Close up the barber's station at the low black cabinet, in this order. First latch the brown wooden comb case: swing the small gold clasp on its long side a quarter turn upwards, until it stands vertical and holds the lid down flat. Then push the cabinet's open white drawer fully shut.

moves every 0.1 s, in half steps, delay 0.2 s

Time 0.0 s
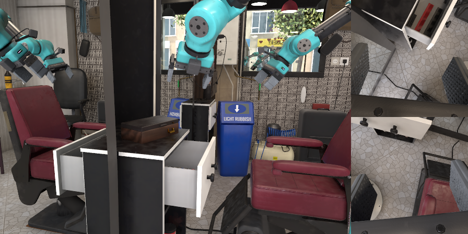C511 R591523539440579510491481598094 L506515447481575563598518508094

hold
L500502507501502502500
L501504521505504504500
L501508541509508511500
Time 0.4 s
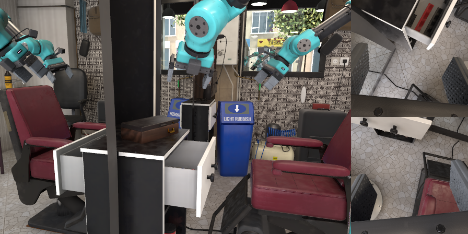C511 R591523539440579510491481598094 L506515447481575564598518508094

L502512562513512518500
L506518580514512524500
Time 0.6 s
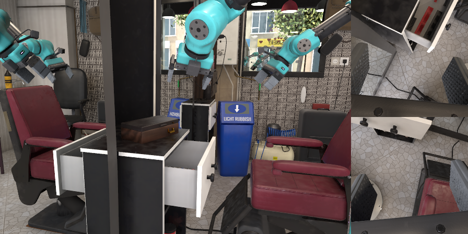C511 R591523539440579510491481598094 L507516450481573566598521506094

L507520594515512529500
L508522595513508530500
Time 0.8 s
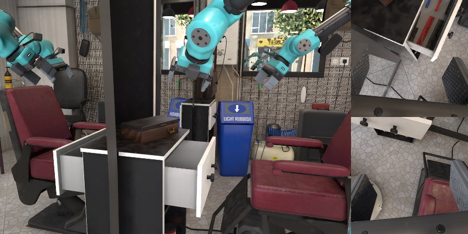C511 R591523539440579510491481598094 L507518458478568570596528503094

L509526597508506530500
L511528596504502530500
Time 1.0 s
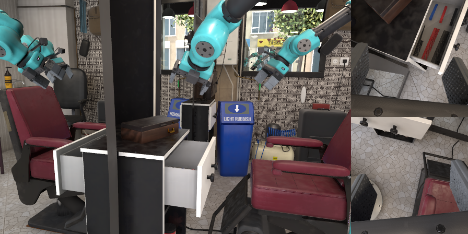C511 R591523539440579510491481598094 L508519466475563574593536501094

L510528594500498531500
L508522577496498525500
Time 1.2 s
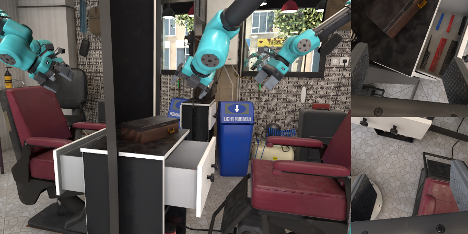C511 R591523539440579510491481598094 L509523479469556577587549500094

L505516548498500515500
L501510530497498511500
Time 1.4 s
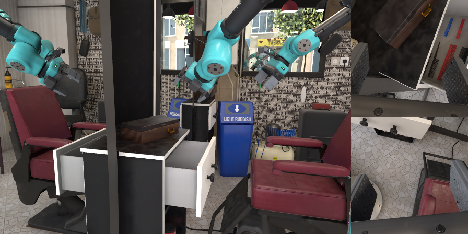C511 R591523539440579510491481598094 L510526487463553576583556501094

L502508527496498509500
L503508528495498508500
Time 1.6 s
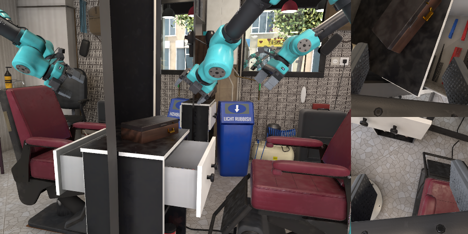C511 R591523539440579510491481598094 L510528493459552575578562500094

L502508527494498506500
L502508527494498506500
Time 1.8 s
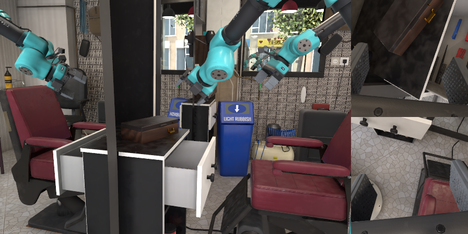C511 R591523539440579510491481598094 L510529496457551574576565500094

L503518547488498512500
L504530574483498519500
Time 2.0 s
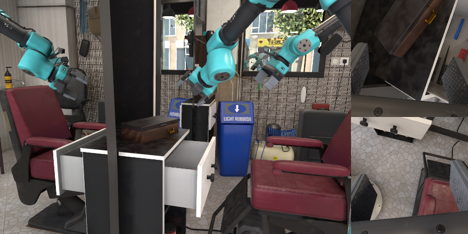C511 R591523539440579510491481598094 L511530499454551573574567499094

L504542589477498520500
L504542586476498519500
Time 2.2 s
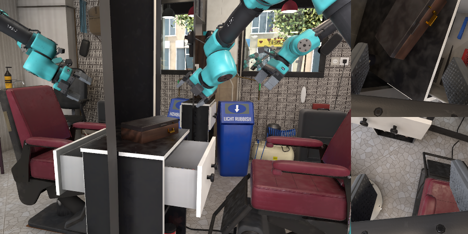C511 R591523539440579510491481598094 L511532506451552570570571496094

L500546586475502517500
L499550589474504515500
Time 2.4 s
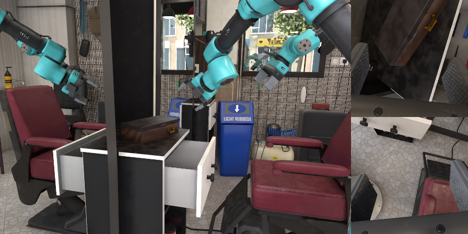C511 R591523539440579510491481598094 L512537515446554564565576491094

L494554580475504513500
L488558574475506513500
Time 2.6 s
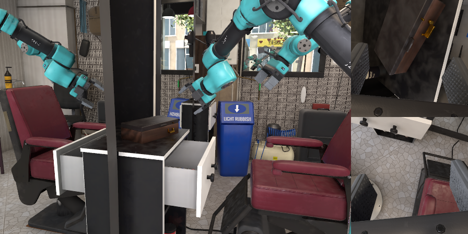C511 R591523539440579510491481598094 L512543525443557559560578482094

L481556562477508509500
L479550547481506507500
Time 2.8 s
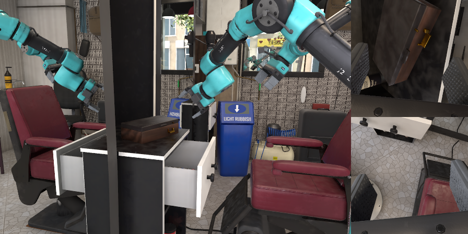C511 R591523539440579510491481598094 L511549534441560555556579473094

L481538530487504505500
L485528518490504503500
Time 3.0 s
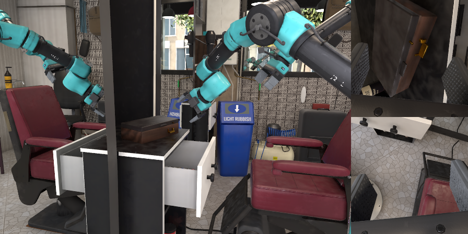C511 R591523539440579510491481598094 L509555540441563551553578465094

L489516509
hold
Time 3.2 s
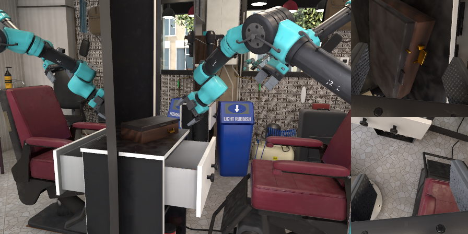C511 R591523539440579510491481598094 L507559544441564549551577461094

hold
L486506492
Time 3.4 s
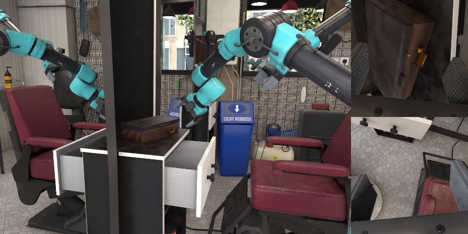C511 R591523539440579510491481598094 L506560544441565548550576459094

L473516486
L462524479
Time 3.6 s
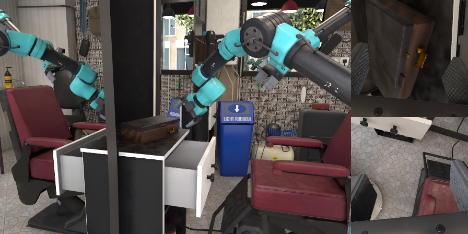C511 R591523539440579510491481598094 L506560544441564548550577459094

L456526477500502500500
L449528477
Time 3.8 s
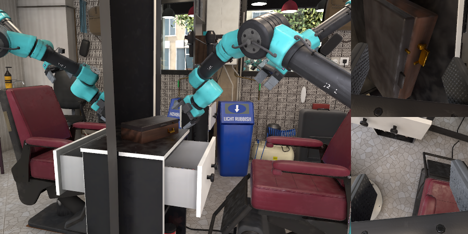C511 R591523539440579510491481598094 L502562542441564548550577459094

L452526482
L456522489
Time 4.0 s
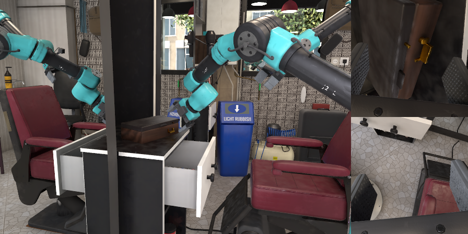C511 R591523539440579510491481598094 L497566540441564549550576459094

L461520493
L469512502
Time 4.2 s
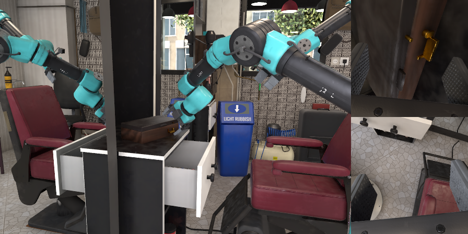C511 R591523539440579510491481598094 L493568538441564549550576459094

L475506505
L482504508
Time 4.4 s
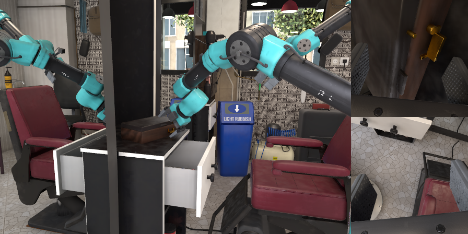C511 R591523539440579510491481598094 L488570537441564549550576459094

L487502510
L491496508
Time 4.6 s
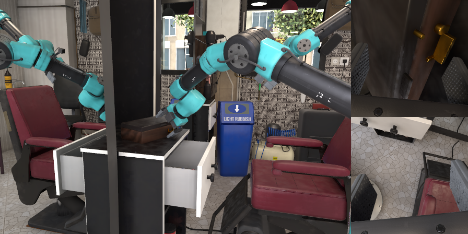C511 R591523539440579510491481598094 L485571538441564549550576459094

L495494503
L496490500
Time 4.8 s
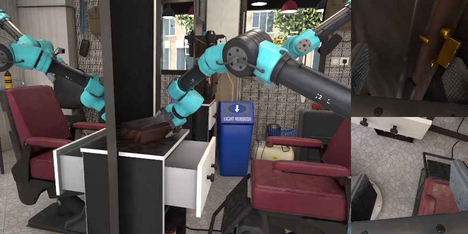C511 R591523539440579510491481598094 L484571539441564549550576459094

L497486499
L499480498
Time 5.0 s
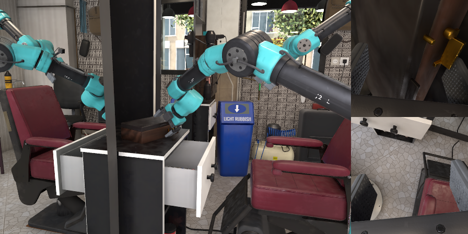C511 R591523539440579510491481598094 L484570540441565549550576459094

L501476502
L504474507
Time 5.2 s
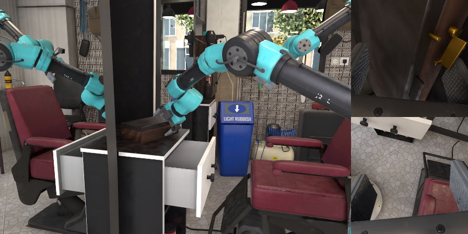C511 R591523539440579510491481598094 L483569539441564549550576459094

L508474509
L510476513
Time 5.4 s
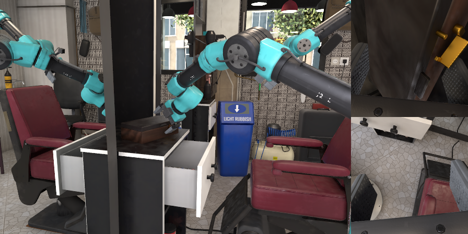C511 R591523539440579510491481598094 L483566539441564549550576459094

L513482513
L513488513
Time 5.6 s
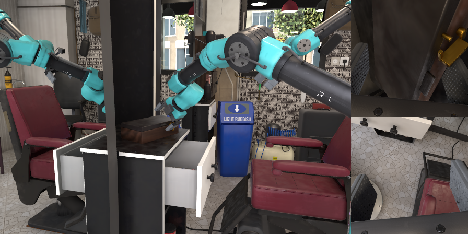C511 R591523539440579510491481598094 L484563541441564549550577459094

L509492511
hold
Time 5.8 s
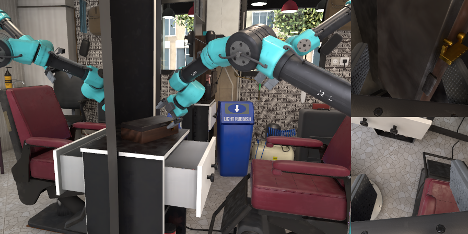C511 R591523539440579510491481598094 L486561542441564549550577459094

L502500503
L501500502
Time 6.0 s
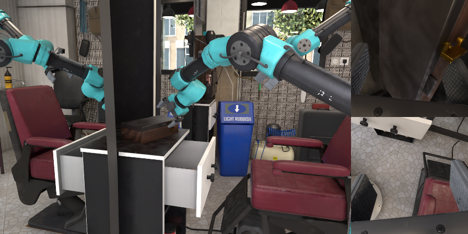C511 R591523539440579510491481598094 L487560543441564549550577459094

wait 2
L512500488499498498500
L526500473496496498500
